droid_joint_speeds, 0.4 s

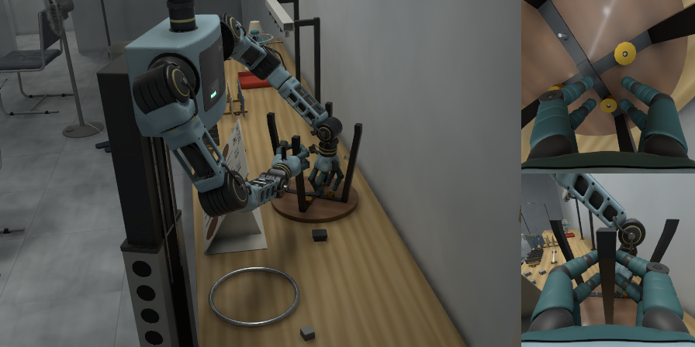R joints 23 1 -89 70 27 19 88, 273 279 251, 17 99 0, 99 -17 0, 12, tips 19 -14 129, 19 14 129, -19 14 129, -19 -14 130. L joints 20 60 -63 78 -119 54 66, 344 425 53, -7 6 -100, 70 71 0, 35, tips 18 26 131, 19 -25 131, -19 -26 131, -19 26 131. Torso joints 918. Base. Camera 531 -1342 1025, -20 87 -46, 98 20 -5

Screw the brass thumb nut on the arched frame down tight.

[0.00, 0.00, 0.00, 0.00, 0.00, 0.00, 0.00, 1.00, -0.003, 0.003, 0.000, 0.000, 0.000, 0.003, 0.000, 0.000, 0.002, 0.000, 0.000, -0.002, 0.00, 0.02, 0.00, 0.03, 0.00, 0.01, 0.01, 0.69, 0.000, 0.000, 0.000, 0.000, 0.000, 0.000, 0.000, 0.000, 0.000, 0.000, 0.000, 0.000, 0.000, 0.000, 0.000, 0.000]
